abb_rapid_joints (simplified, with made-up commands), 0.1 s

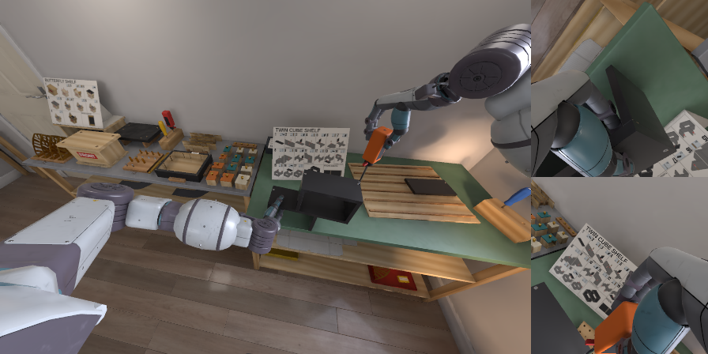R joints 73 58 -43 120 67 -84 31, 627 -235 468, 4 0 -100, 94 35 4, 34, tips 5 28 150, 30 78 154, 7 87 154. L joints 66 40 -101 119 -6 -66 -89, 604 32 119, 96 -27 1, -1 1 100, 12, tips 19 -30 155, 30 -61 152, 6 -63 152. Torso joints 554. Base. Camera 122 15 757, 70 12 -70, 17 -99 0
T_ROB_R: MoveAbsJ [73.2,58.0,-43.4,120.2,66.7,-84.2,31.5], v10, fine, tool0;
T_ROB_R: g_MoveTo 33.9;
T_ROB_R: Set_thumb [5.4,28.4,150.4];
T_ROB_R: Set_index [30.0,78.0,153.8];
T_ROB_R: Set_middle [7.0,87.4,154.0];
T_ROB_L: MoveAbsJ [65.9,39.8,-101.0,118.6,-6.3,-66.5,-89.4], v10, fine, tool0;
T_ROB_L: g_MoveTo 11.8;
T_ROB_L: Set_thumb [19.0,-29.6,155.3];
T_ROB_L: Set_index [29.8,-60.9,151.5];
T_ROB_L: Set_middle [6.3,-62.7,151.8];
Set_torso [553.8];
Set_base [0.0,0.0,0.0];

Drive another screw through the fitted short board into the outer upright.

T_ROB_R: MoveAbsJ [72.5,58.1,-43.5,119.9,66.4,-83.4,31.6], v150, fine, tool0;
T_ROB_R: g_MoveTo 18.5;
T_ROB_R: Set_thumb [23.1,68.9,138.0];
T_ROB_R: Set_index [29.4,54.6,144.4];
T_ROB_R: Set_middle [6.8,70.1,148.6];
T_ROB_L: MoveAbsJ [66.2,39.8,-101.0,118.2,-5.7,-66.3,-89.7], v150, fine, tool0;
T_ROB_L: g_MoveTo 0.0;
T_ROB_L: Set_thumb [23.0,-58.4,148.2];
T_ROB_L: Set_index [29.7,-60.4,151.3];
T_ROB_L: Set_middle [6.3,-62.7,152.9];
Set_torso [551.5];
Set_base [0.0,-0.2,0.0];
